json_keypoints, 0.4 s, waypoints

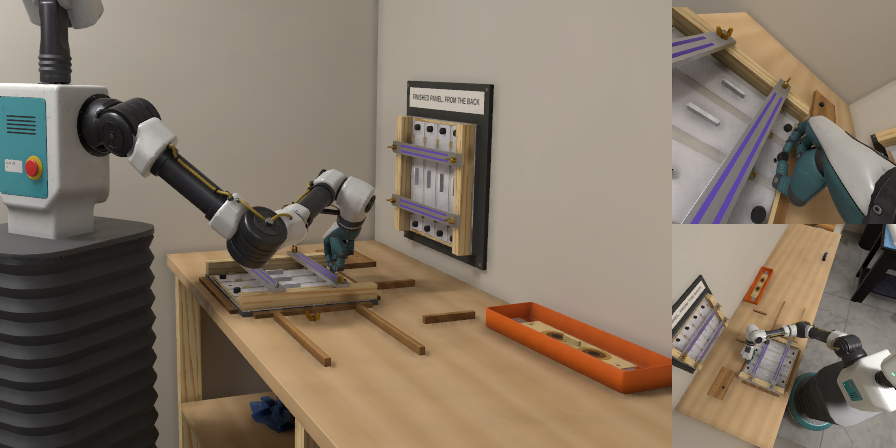R 470 -399 25, 0 0 -100, 66 75 0, 4, tips 18 33 106, 18 59 108, 6 45 62, -10 42 56, -22 42 51. Base. Camera -1291 -1386 509, 86 48 -18, 49 -87 1
{"arm": {"points": [469.5, -399.2, 145.0, 462.1, -408.1, 25.0, 477.9, -390.2, 25.1], "thumb": [17.9, 33.2, 106.0], "index": [18.2, 59.1, 107.8], "middle": [6.3, 45.1, 62.5], "ring": [-10.0, 42.1, 56.0], "little": [-22.0, 42.1, 50.7]}, "base": [0.0, 0.0, 0.000]}

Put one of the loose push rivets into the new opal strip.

{"arm": {"points": [468.4, -399.0, 139.9, 462.1, -406.3, 19.8, 475.3, -391.3, 19.9], "thumb": [18.5, 38.8, 103.6], "index": [19.4, 52.3, 104.4], "middle": [6.3, 44.3, 63.0], "ring": [-10.4, 41.5, 56.8], "little": [-21.4, 41.3, 51.0]}, "base": [-0.2, 0.0, 0.000]}
